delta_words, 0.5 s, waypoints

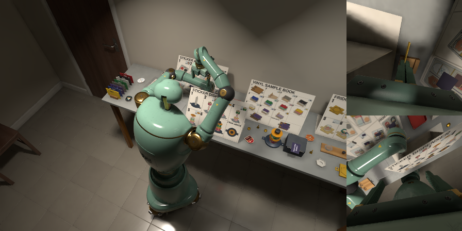R 101 1069 1134, 0 100 0, 72 0 -69, 110. L 168 1413 1216, 1 100 3, 45 -3 89, 1. Base. Camera 1455, -6 78 62, 100 7 0

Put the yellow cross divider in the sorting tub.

R right 0 L left 38 up 52 away 24 tipaway 0 close 1 B500500500
